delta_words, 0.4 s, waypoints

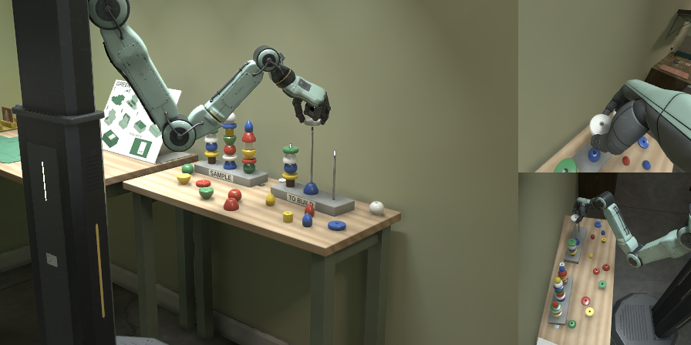R 169 458 2135, 11 90 42, 95 2 -30, 30, tips 21 21 149, 19 86 150, 8 54 76, -13 52 67. Camera 738, 0 28 96, 100 0 0

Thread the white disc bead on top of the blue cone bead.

R right 1 down 124 away 3 tipaway 0 close 15t502520496i503481496m500499500r500500500
